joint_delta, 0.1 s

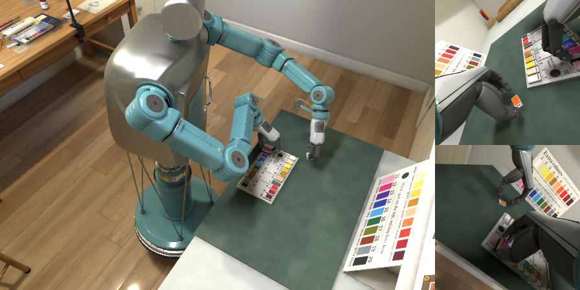R joints 60 1 -90 100 18 -107 105, 402 48 45, 0 0 -100, 96 -27 0, 28, tips 15 24 124, 21 68 125, 4 68 125. L joints 69 22 -71 63 91 -57 -49, 567 72 50, 0 0 -100, -21 98 0, 44, tips 15 -17 124, 21 -76 125, 4 -77 126. Torso joints 296. Base. Camera 446 -887 1102, -17 64 -75, 96 27 1

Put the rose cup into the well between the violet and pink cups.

R493499489489486508504486t500503499i500498499m500498499 L488490500481497509485501t500500500i500500500m500500500 B500500500
